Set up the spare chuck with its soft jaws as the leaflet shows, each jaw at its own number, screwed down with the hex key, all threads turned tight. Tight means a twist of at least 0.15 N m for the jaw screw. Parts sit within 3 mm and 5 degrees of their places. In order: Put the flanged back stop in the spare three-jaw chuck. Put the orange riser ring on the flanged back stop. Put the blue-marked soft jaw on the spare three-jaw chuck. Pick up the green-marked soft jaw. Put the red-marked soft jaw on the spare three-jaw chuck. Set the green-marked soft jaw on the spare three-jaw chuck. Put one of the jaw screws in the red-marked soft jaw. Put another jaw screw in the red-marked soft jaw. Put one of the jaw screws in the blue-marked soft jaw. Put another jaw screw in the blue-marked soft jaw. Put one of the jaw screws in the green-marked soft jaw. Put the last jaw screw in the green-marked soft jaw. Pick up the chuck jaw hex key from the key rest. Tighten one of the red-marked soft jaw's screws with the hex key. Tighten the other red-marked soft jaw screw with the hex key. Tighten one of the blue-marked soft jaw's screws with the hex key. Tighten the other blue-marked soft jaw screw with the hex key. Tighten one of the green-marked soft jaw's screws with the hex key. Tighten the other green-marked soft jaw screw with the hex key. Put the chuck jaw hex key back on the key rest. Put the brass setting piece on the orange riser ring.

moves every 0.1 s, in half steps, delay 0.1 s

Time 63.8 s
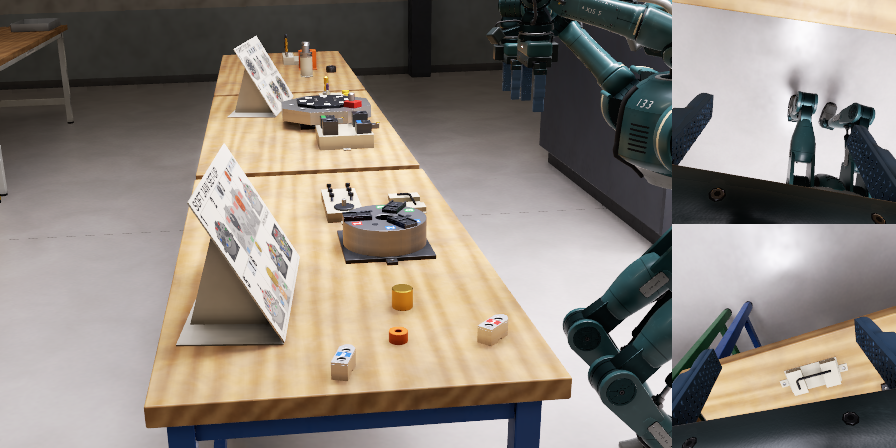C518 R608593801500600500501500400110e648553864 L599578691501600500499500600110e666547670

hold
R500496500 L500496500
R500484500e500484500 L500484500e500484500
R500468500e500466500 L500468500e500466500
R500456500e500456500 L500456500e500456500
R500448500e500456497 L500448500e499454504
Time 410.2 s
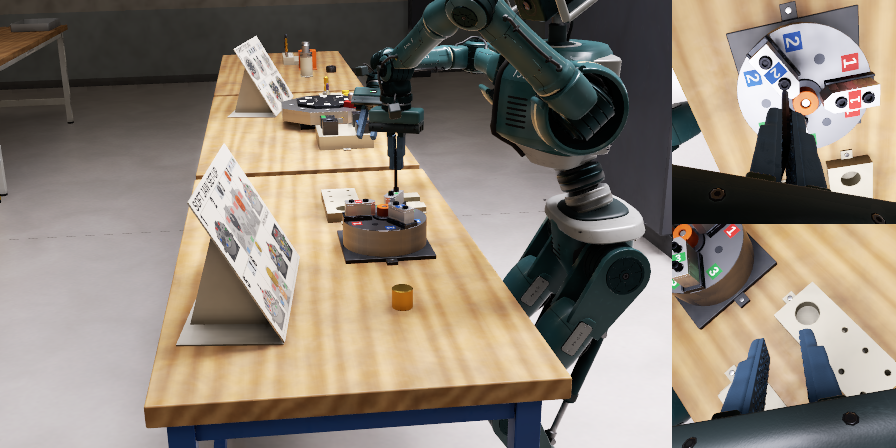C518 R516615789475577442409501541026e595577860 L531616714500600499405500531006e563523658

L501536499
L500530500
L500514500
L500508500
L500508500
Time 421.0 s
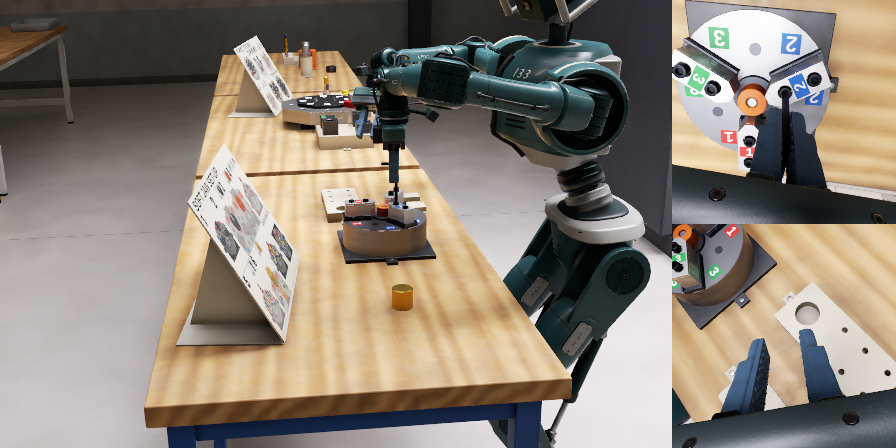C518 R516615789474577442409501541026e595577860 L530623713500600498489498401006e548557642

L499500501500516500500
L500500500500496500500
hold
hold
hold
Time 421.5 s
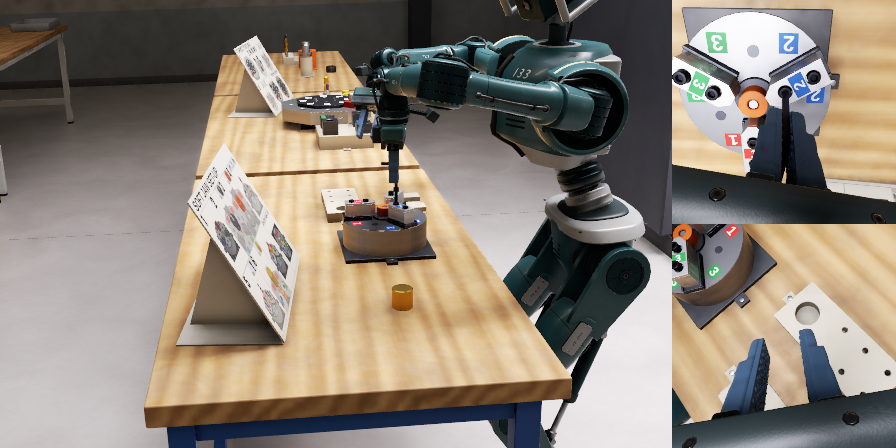C518 R516615789475577442409501541026e595577860 L530623713500600498490498401006e548558642

hold
L500494500
L500486500500492500500
L502476504500452500500
L500474508500408500500e505472510
L502478510500388500500e506464514
L501480511500384500500e506466517
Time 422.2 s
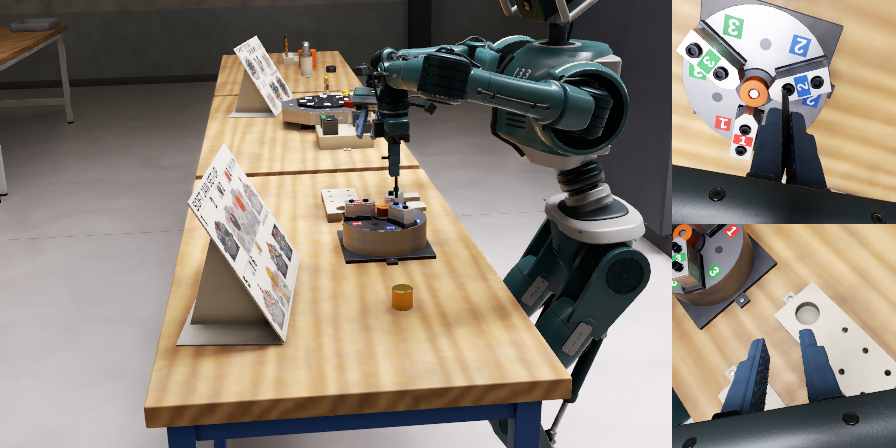C518 R516615789474577442409501541026e595577860 L530618714501600499546499411006e549552644

L502482513500384500500e505470518
L502486518499384499500e505470521
L501492523500384500500e504470528
L503498527500384500500e504472531
L503500527500382500500e504472534
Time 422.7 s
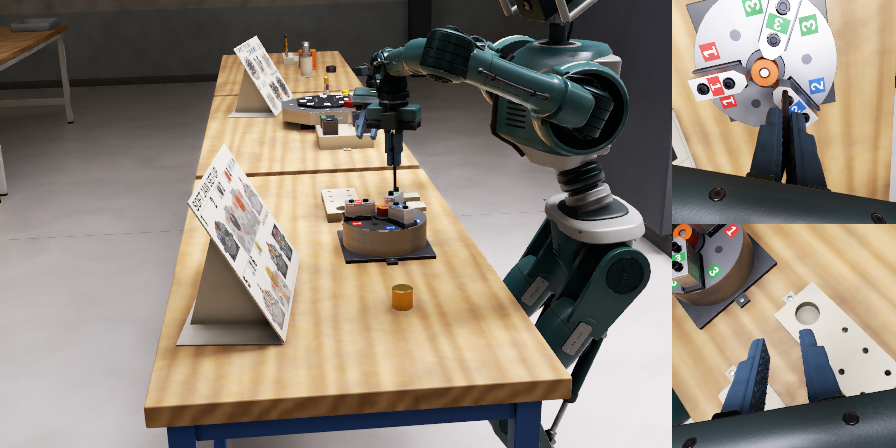C518 R516616789475577442409501541026e595577860 L530615720501600499600499501006e551544650

L504500528500384500500e506472535
L503500530500384500500e509470538
L503500530500384500500e510468539
L501500528500384500500e512468541
L503500527500384500500e515470543
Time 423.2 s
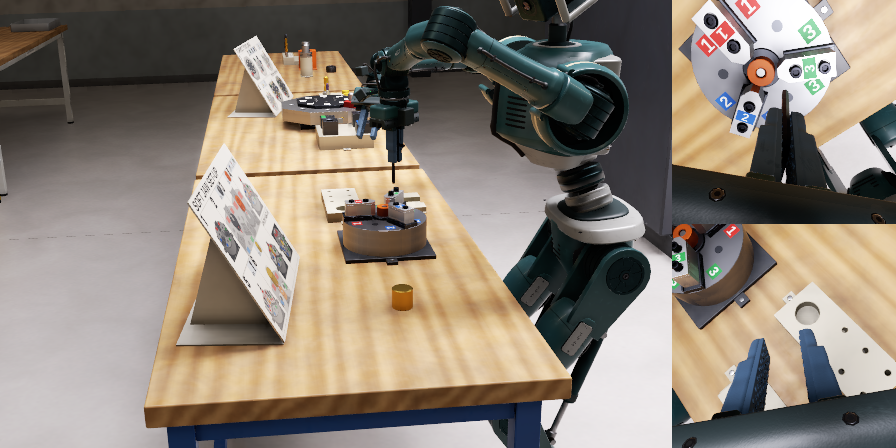C518 R516615789474577442409501541026e595577860 L531615728501600499545500589006e553535661

L503500527500382500500e518470546
L504500528499382501500e519470547
L503500530499384501500e521472549
L501500528500384500500e523474548
L503500527500384500500e513488536
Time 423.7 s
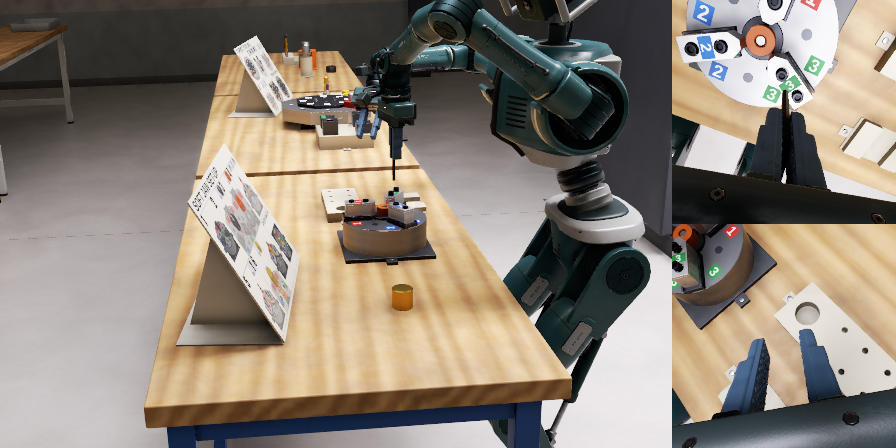C518 R516615789474577442409501541026e595577860 L532615735500600499449501586006e559528674

L503498527500392500500e500504521
L501500517500434500500e496506510
L500500506500476500500e499502501
hold
L501500499
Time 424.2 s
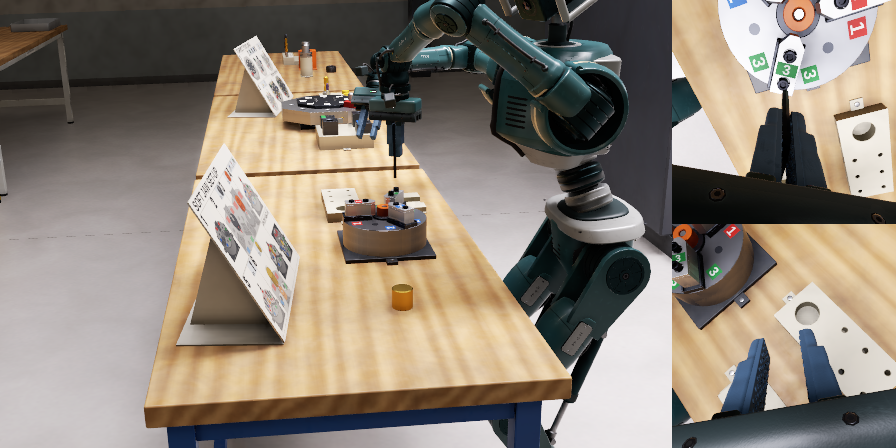C518 R516615789474577442409501541026e595577860 L532615739501600499408501539006e558528678

hold
hold
L501518499
L503536500
L503532500
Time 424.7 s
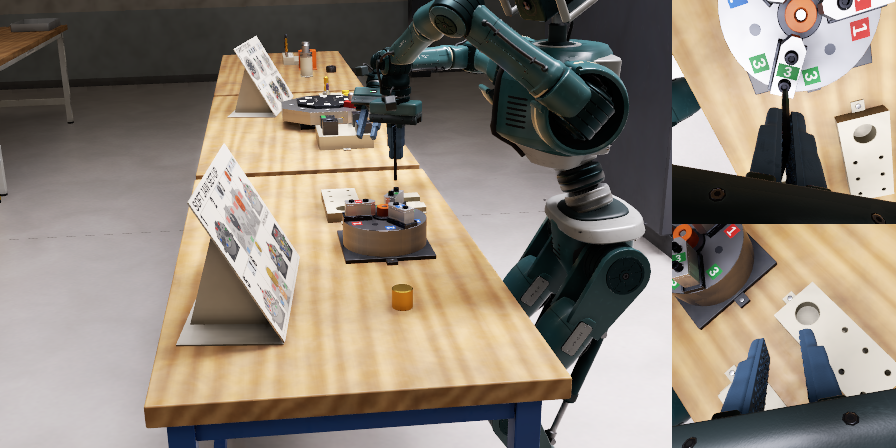C518 R516615789475577442409501541026e595577860 L532620739501600499408501539006e557530678

L500514500
L500508500
L500508500e494508497
Le494508495
hold
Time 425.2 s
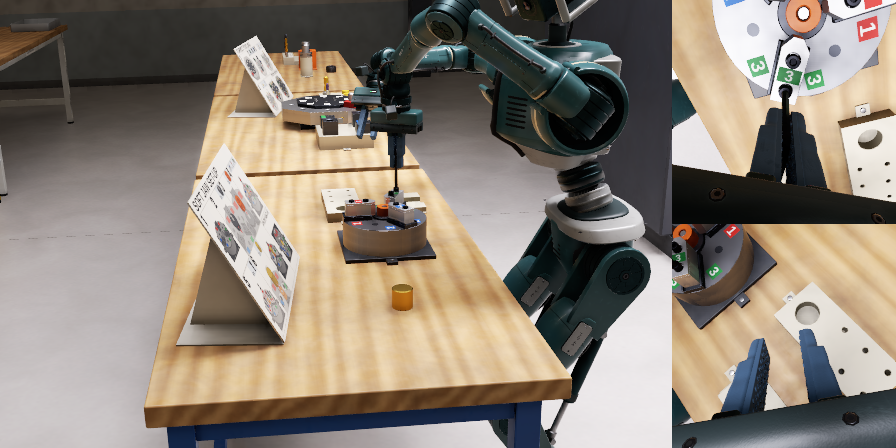C518 R516616789475577442409501541026e595577860 L532622739500600499408501539006e556532678

hold
L501500499500550500500
L504500498500600500500e481524477
L503500497500616500500
L503500497500616500500e479530475
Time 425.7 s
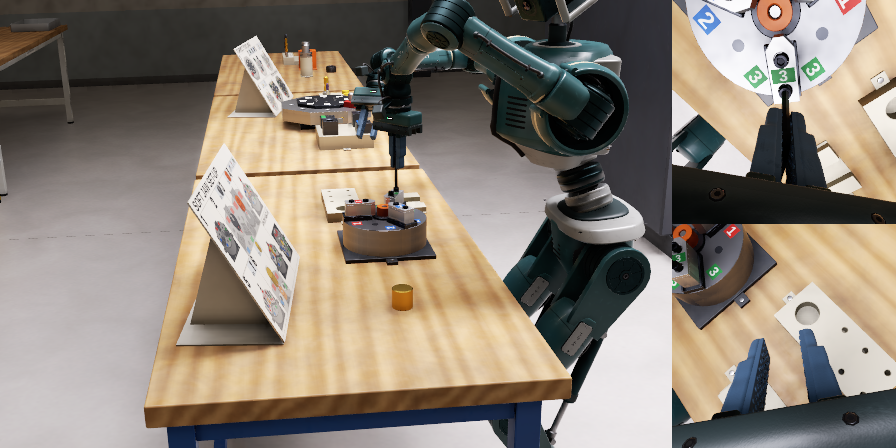C518 R516615789474577442409501541026e595577860 L533622739500600499445501584006e553536674

L501500496501616499500
L501500496501616499500e483530477
L498500496501616499500
L498500496500616500500e485530484
L497500497500618500500
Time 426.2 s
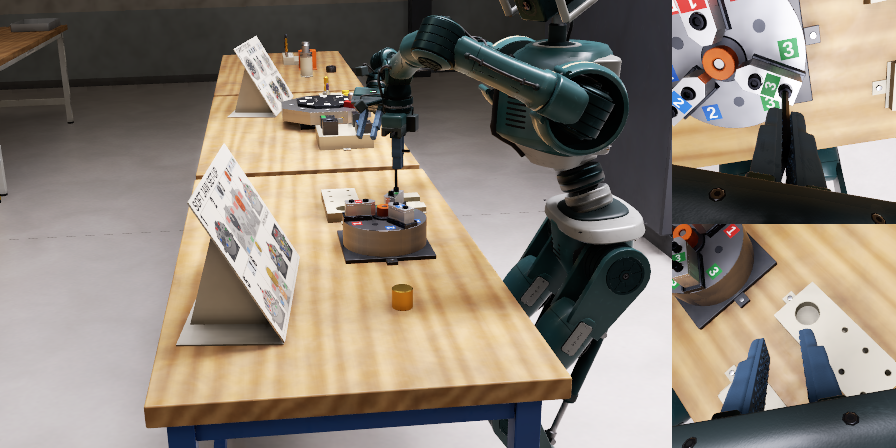C518 R516615789474577442409501541026e595577860 L533622737500600499550501587006e548545668

L497498497500618500500e490526488
L496498499501616499500
L497498500501616501500e491524492
L496500502501616501500
L496500502500618500500e493524496
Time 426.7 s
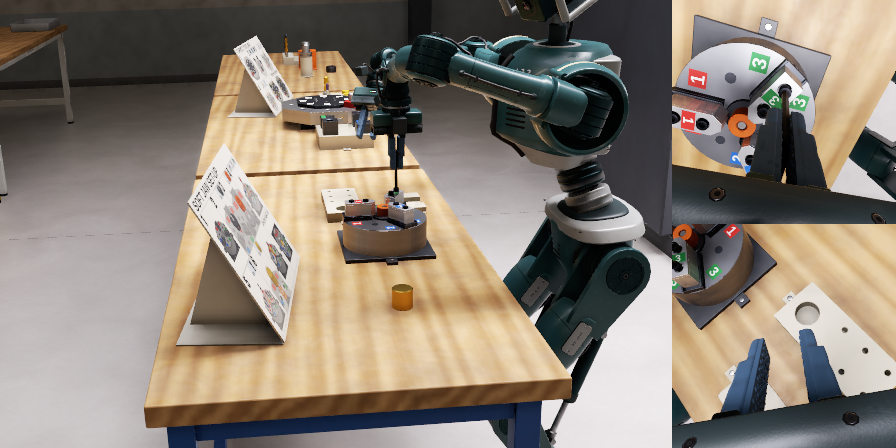C518 R516615789474577442409501541026e595577860 L532622737500600499600500494006e545552665

L494500503501618499500
L496500504503618500500e494520497
L499500504501618501500
L499500504501616501500
L499500504501616499500e496518499
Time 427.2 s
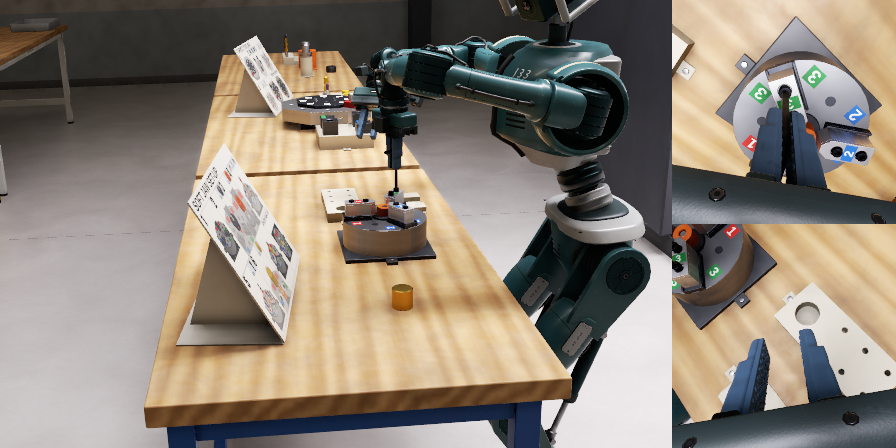C518 R516615789474577442409501541026e595577860 L531622738500600498539498408006e543559665

L500500506501618499500
L500500506501618501500
L502500507501618501500e497514500
L503500506501616499500
L502498504501608499500
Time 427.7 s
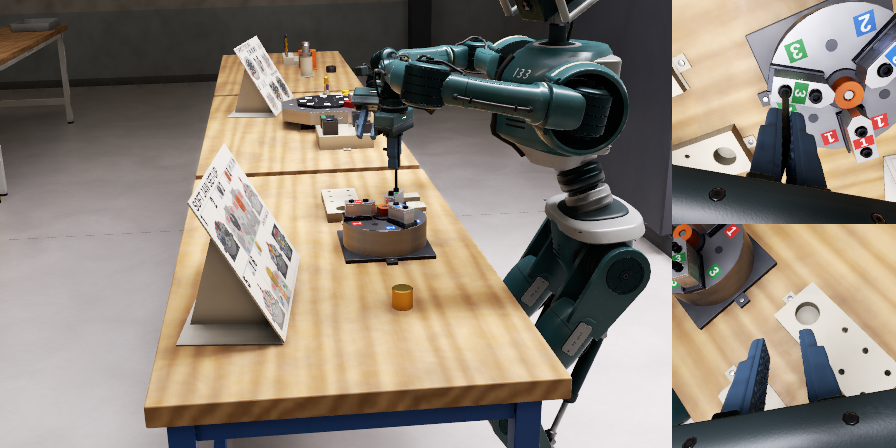C518 R516615789474577442409501541026e595577860 L531622739500600498435499424006e542563666

L503492503503568500500e500502497
L501488501501524501500
L501490501
hold
hold
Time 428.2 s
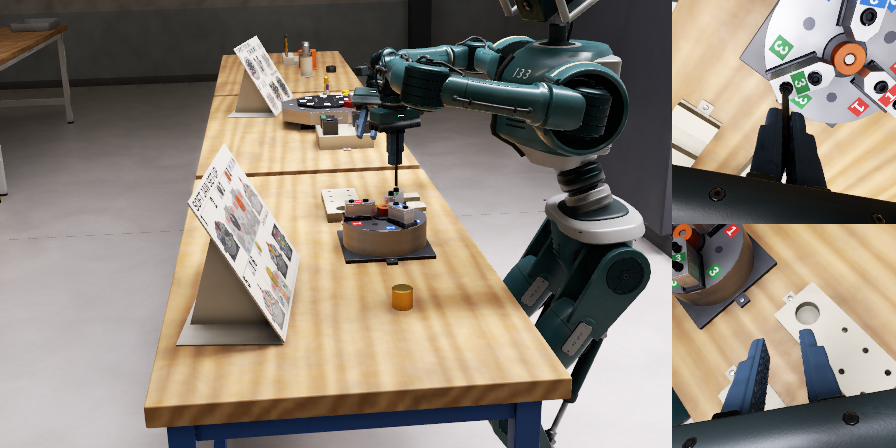C518 R516615789475577442409501541026e595577860 L531620739500600499415500447006e542563666

hold
L499494499500452500500
L497490497500402500500e503484500
L496488496500384500500e506474497
L497488494500384500500e506476497
L498488496500384500500e506478497
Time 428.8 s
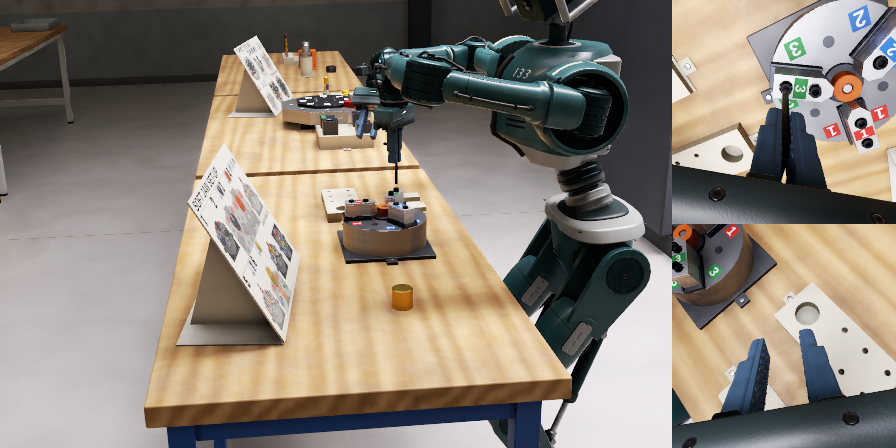C518 R516615789474577442409501541026e595577860 L531618738500600499479499402006e543558665

L501488496499382499500e507476498
L501488496499382499500e507476498
L501490496500384500500e507476498
L503494497500384500500e510470498
L503498497500384500500
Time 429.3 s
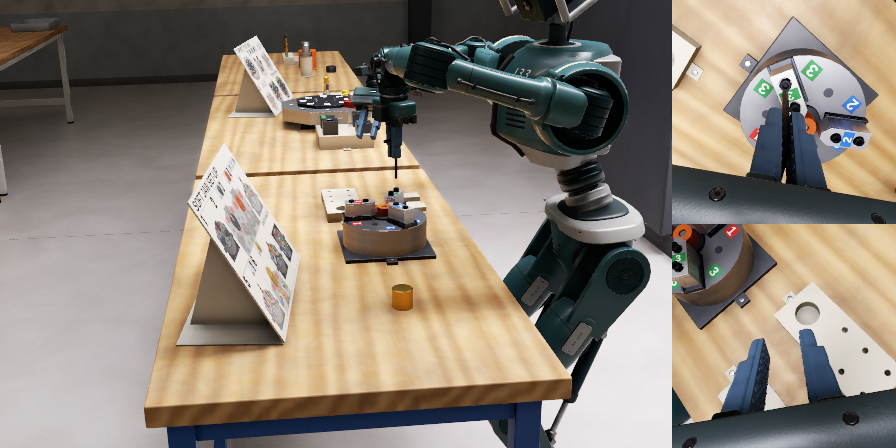C518 R516615789474577442409501541026e595577860 L531615737500600499571499429006e545551665

L504500498500382500500
L504500498500382500500e510472504
L504498498500382500500
L504500501500384500500e513470509
L506502503500384500500
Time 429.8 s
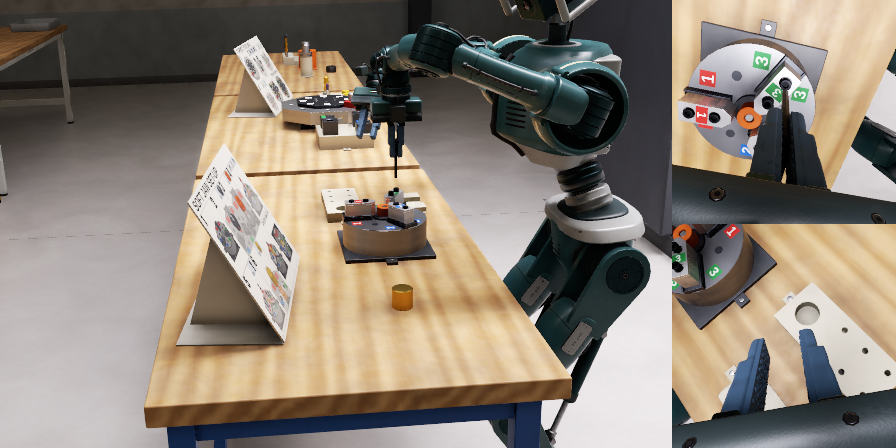C518 R516615789474577442409501541026e595577860 L532615737500600499595500532006e548544666

L504500504500382500500e516468515
L503498503500382500500
L500498503500382500500e519466518
L500500503501384499500
L502500504500384500500e521468522
